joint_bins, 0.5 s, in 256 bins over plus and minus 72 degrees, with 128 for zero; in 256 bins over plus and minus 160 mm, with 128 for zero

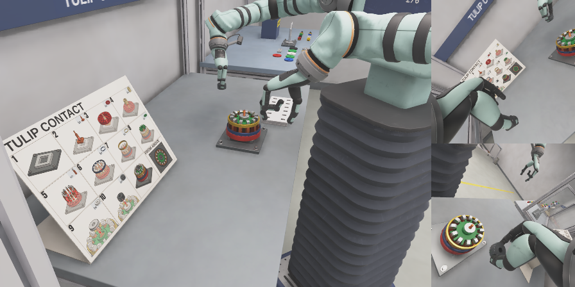R joints -2 77 -7 109 123 -71 -34, 345 -375 190, 0 -1 -100, 44 90 -1, 14, tips 13 21 105, 13 58 105, 5 38 52. L joints 78 54 -77 115 81 -61 57, 442 53 273, 0 1 -100, -70 71 0, 25, tips 13 -13 104, 13 -66 106, 5 -36 62. Torso joints 399. Base. Camera 832 524 563, -39 -76 -51, -89 46 1

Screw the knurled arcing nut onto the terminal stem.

159 114 96 128 149 78 94 0 128 128 128 128 128 128 128 128 128 128 128 128 128 128 128 128 80 128 128 128 128 128 128 128 128 128 128 128 128 128
